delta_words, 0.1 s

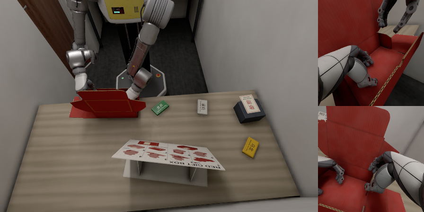R -361 781 482, 36 90 -26, -6 -26 -96, 43, tips 14 21 134, 25 80 135, 6 80 135, -11 81 131. L -225 877 501, -36 93 11, 47 8 88, 49, tips 13 -18 134, 25 -83 135, 6 -84 135, -11 -84 131. Base. Camera 899, -1 88 48, 100 1 0

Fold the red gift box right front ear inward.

R left 44 up 14 away 17 tipaway 7 ccw 3 tipright 5 close 1t500501500i500501500m500500500r500499500 L down 13 away 1 tipnear 1 tipleft 1 open 1t500501501i500500500m500499500r499501501 B500500500
